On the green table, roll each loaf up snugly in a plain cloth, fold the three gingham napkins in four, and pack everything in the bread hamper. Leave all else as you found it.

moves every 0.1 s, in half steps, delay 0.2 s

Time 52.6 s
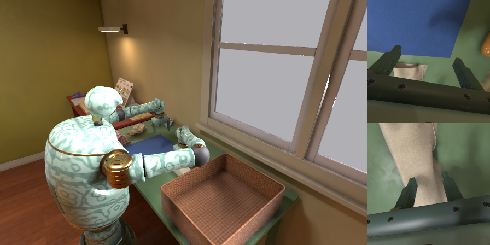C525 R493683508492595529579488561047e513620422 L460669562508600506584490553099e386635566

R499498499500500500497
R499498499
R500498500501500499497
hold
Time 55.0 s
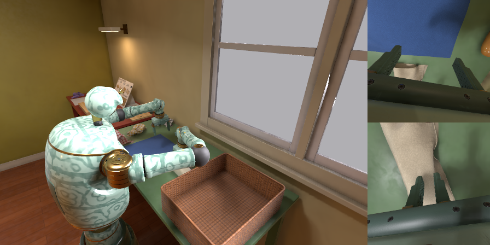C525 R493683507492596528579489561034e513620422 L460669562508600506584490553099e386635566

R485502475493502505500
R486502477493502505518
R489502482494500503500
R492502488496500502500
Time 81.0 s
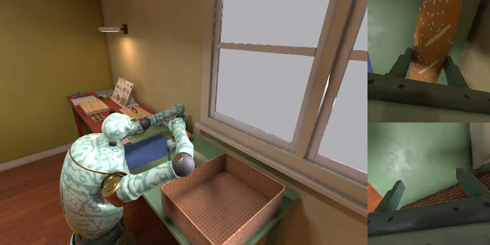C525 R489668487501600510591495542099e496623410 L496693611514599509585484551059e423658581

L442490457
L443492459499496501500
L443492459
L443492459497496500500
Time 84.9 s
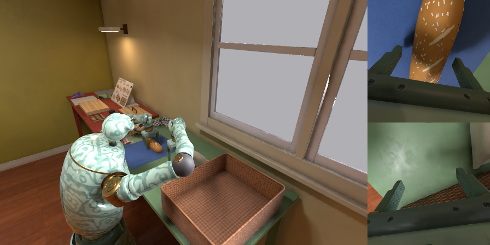C525 R489668487501600510591495542099e496623410 L440696569513599510579484560097e370658598

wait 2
L493476496500498500500
L490452493
L490432496
L490426507499500501487
L486442533496500504500
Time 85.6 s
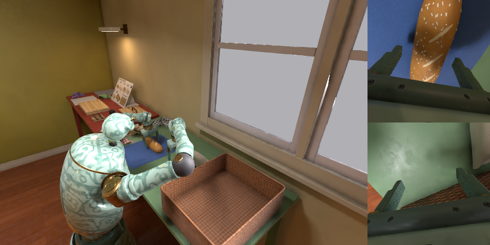C525 R489668487501600510591495542099e496623410 L438691569513599510578484560097e370656598

L483464557493500505489
L489484574492500506500
L499494581493500505492
L508500583495500506500
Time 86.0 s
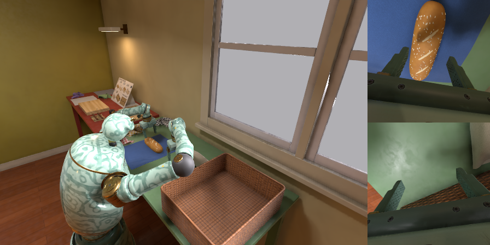C525 R489668487501600510591495542099e496623410 L436679576511599507578487561073e368652597

L509500585496500504493
L512500584497500503500
L512500582497500503497
L511500565
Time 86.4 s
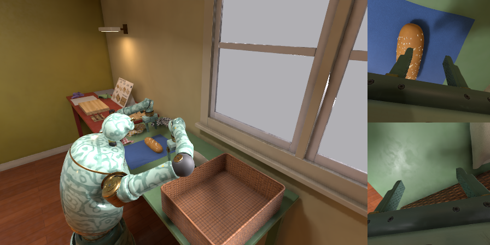C525 R489668487501600510591495542099e496623410 L437678594507600501579494561058e367653597

L509500543500500503500e518492501
L504500522e508492500
hold
L500500500501500499500
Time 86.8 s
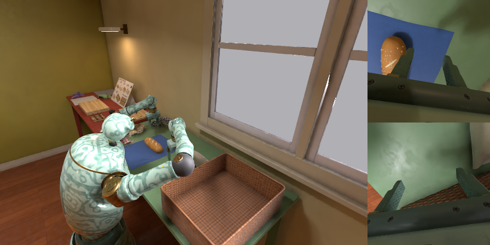C525 R489668487501600510591495542099e496623410 L440678608504600499579497561055e371653598

hold
L499498499
hold
L500498497
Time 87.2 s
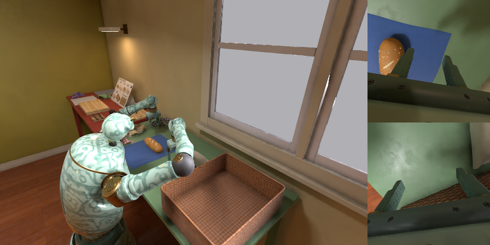C525 R489668487501600510591495542099e496623410 L440679609505600499579497561055e371652598

L504500496 B500501501
L505500494 B500503502
L507498493 B500504502
L508498488500502500500 B500504502
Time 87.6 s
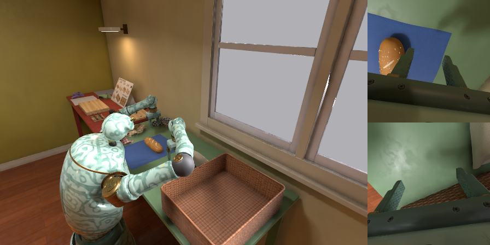C525 R489668487501600510591495542099e496623410 L440678608505600499579497561055e371652598

L511498485 B500505503
L512498484 B500506503
L514500485500502500500 B499507504
L516500482 B499508505
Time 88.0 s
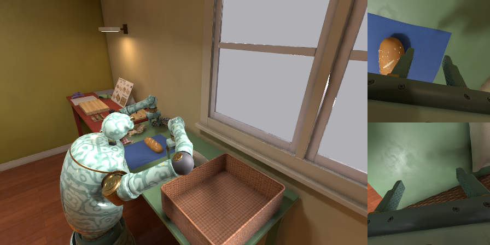C525 R488668489501600510590495543099e495623413 L440678608504600500579497561055e371652600

L517498478500502500500 B500509505
L519498479 B500509505
L520500478500502500500 B500509505
L520498475 B500510505
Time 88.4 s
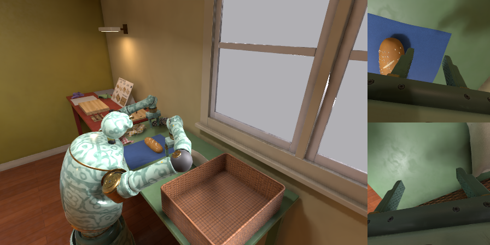C525 R486668494501600510590495544099e494623418 L440678609504600500579497561055e371652603

L523498475499504499500 B499511506
L522498476 B499511506
L520498475500502500500 B500510506
L523498472500502500500 B500510506
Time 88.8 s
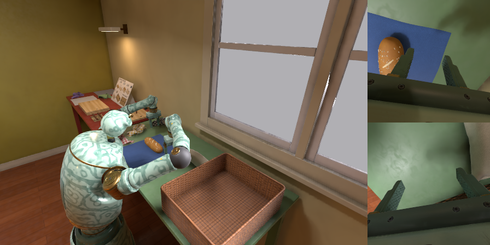C525 R483668500501600510589495545099e493623424 L440679609504600499579497561055e370651606

L524500473500504500500 B499511506
L522498476 B499511506
L519498477 B500510506
L522498476500502500500 B500510506
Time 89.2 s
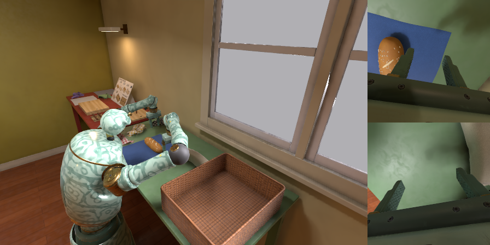C525 R480668506501600510588495547099e491623430 L440679608504600499579497561055e370651610

L522498476 B500510505
L517498478501502499500 B500509505
L516498479 B499508505
L516500482500502500500 B499507504
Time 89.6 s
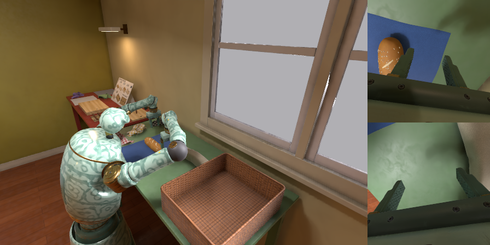C525 R477668512500600510587495549099e489623436 L440678609504600499579497561055e370650614

L515498484 B500507504
L514498485499502499500 B500506503
L511500488 B500505503
L507498490500502500500 B500504502
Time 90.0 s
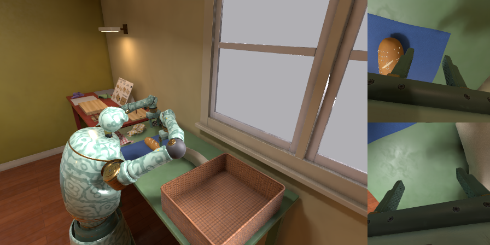C525 R474668516500600510587495550099e488623441 L440678609504600500579497561055e370649616

L505498491 B500504502
L504500493
hold
L500498497
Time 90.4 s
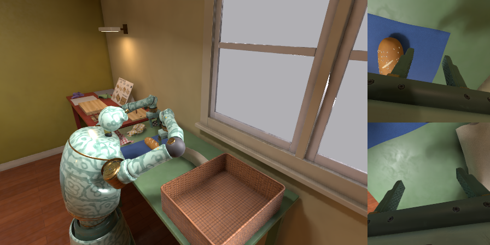C525 R473668519500600510586495550099e487623443 L440678609505600499579497561055e370649617

hold
hold
hold
hold
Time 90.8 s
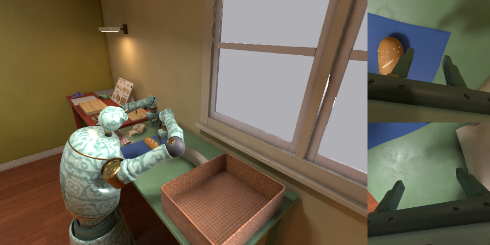C525 R473668519500600510586495550099e487623444 L440678609505600499579497561055e370649617

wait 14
L500500500
R500500500e500498500 Le499498499
R500502500e499494499 L499500499e497496497
Re497490497 Le497494497
Re497490497 Le497492494
Re497488497 L500502500e495490493
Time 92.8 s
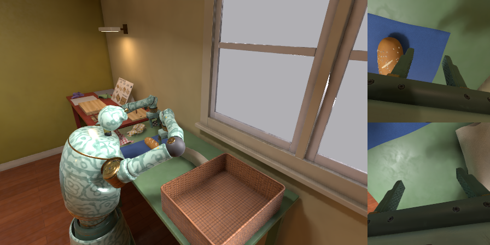C525 R473669519500600510586495550099e487622443 L440679609505600499579497561055e370649617

R499500499e494484497 Le495488493
R497502497e494484497 Le495488493
Re494484497 Le495486490
Re491480498 Le494484489
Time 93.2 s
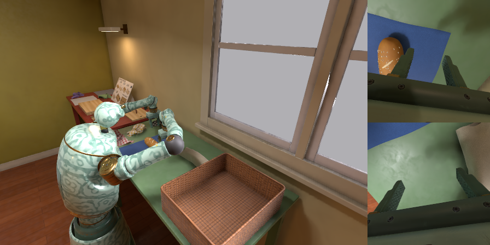C525 R473669519500600510586495550099e486619443 L440679609505600499579497561055e369646616

Re491480498 Le494482489
Re493480499 Le494482489
Re493480499 Le494482489
R499500499e491480498 Le495482487
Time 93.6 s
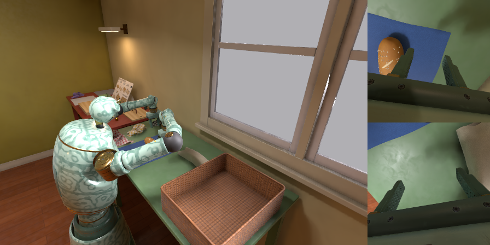C525 R473668519500600510586495550099e484615443 L440679609505600499579497561055e368643614

Re491480498 Le495482487
R499498499e490480499 L497498500e495480487
Re492480500 Le495480487
R499498499e492480500 L499498499e497480486
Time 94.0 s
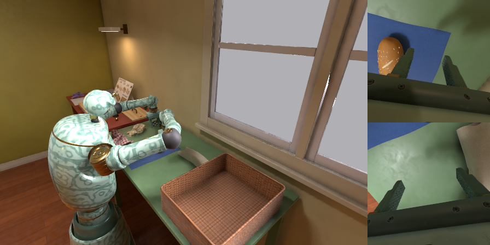C525 R473669519500600510586495550099e483611442 L441679609505600499579497561055e367639611

Re493482499 Le498482487
Re493484499 Le498484490
L499498499
R499496499e497492500 Le498490496
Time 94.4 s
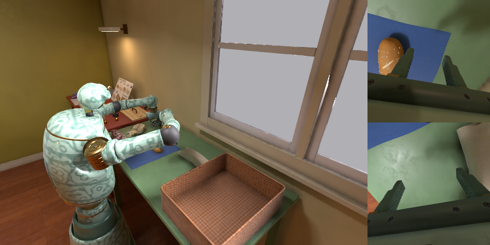C525 R473668519500600510586495550099e481606442 L440679609505600499579497561055e366634608

Re497494500 L500496500
hold
hold
hold
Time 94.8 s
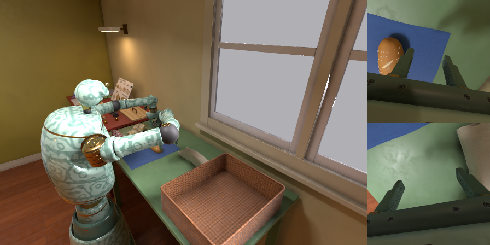C525 R473668519500600510586495550099e480605442 L441678609505600499579497561055e365632607

hold
hold
hold
L500498497
